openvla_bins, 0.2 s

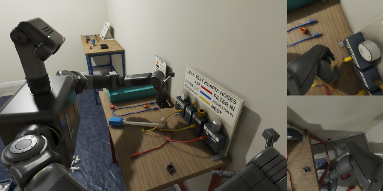R 262 265 524, -41 34 85, 79 60 14, 96, tips 15 -12 123, 21 106 124, 4 106 125, -13 107 122, -28 104 102. L 170 79 1051, 55 83 -2, 23 -18 -95, 9, tips 18 -30 107, 18 -64 108, 6 -44 73, -10 -40 66, -21 -39 59. Base. Camera 1549, 0 -86 -51

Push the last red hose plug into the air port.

128 128 128 128 128 128 255 128 128 128 128 128 128 128 128 128 128 128 128 128 128 128 111 123 109 138 165 151 22 128 128 128 128 128 128 128 129 129 128 128 128 128 128 128 128 128 128
